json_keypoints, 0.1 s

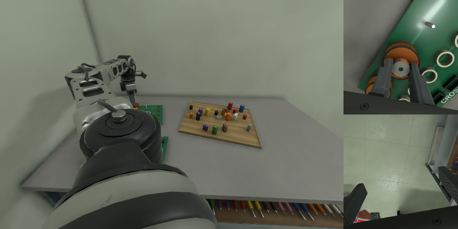R 352 -196 374, 0 0 -100, 0 100 0, 110. L 65 771 57, 0 1 -100, 11 -99 -1, 24. Base. Head 72 33. Camera 67 85 405, 26 79 -55, 95 -31 0
{"right": {"points": [352.3, -195.9, 494.4, 352.4, -260.9, 374.4, 352.3, -130.9, 374.4]}, "left": {"points": [65.1, 770.5, 177.0, 67.8, 749.3, 56.9, 62.7, 793.5, 57.2]}, "base": [0.0, 0.0, 0.000], "head": [1.256, 0.582]}

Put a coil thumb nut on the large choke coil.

{"right": {"points": [352.6, -196.2, 494.2, 352.6, -261.1, 374.1, 352.6, -131.1, 374.2]}, "left": {"points": [65.1, 770.5, 177.0, 61.5, 761.8, 57.0, 69.0, 780.9, 57.1]}}
